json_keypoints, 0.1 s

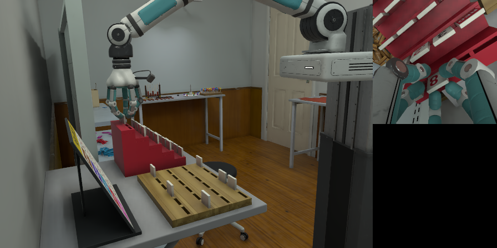R 751 36 165, 2 1 -100, 93 37 2, 29, tips 0 -23 147, 22 -7 146, 14 19 146, -13 18 147, -22 -7 146. Camera 596 968 324, -5 -98 -22, -100 6 -3
{"arm": {"points": [749.0, 35.1, 285.0, 728.0, 27.0, 164.6, 774.0, 45.2, 165.4], "thumb": [0.0, -22.7, 146.6], "index": [21.6, -7.1, 146.3], "middle": [13.6, 18.5, 146.1], "ring": [-13.2, 18.3, 146.6], "little": [-21.6, -6.9, 146.3]}}

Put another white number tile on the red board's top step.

{"arm": {"points": [741.3, 34.7, 304.4, 719.7, 26.4, 183.9, 766.5, 44.8, 184.8], "thumb": [0.0, -22.9, 146.8], "index": [21.5, -7.3, 146.4], "middle": [13.6, 18.3, 146.2], "ring": [-13.5, 18.5, 146.7], "little": [-21.6, -7.1, 146.6]}}
